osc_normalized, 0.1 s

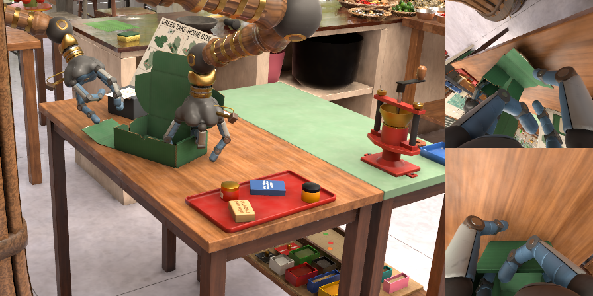R 583 -24 19, 0 4 -100, -80 59 3, 81, tips 0 -44 178, -25 -2 111, 2 57 178, -57 -1 178. L 530 320 77, 11 -62 -77, -12 76 -63, 94, tips 0 54 181, -26 0 114, 0 -59 179, -59 1 179. Base. Camera -630 -1226 724, 69 63 -37, 69 -73 4

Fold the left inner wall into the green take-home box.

[0.000, 0.000, 0.000, 0.000, 0.000, 0.000, 0.08, 0.000, 0.000, 0.000, 0.002, 0.003, 0.007, -0.015, 0.010, 0.003, -0.015, 0.005, 0.004, 0.006, -0.042, 0.024, 0.000, 0.000, 0.000, 0.26, 0.000, -0.013, -0.009, 0.000, 0.000, 0.000, 0.000, 0.000, 0.000, 0.000, 0.000, 0.000, 0.000, 0.000, 0.000]
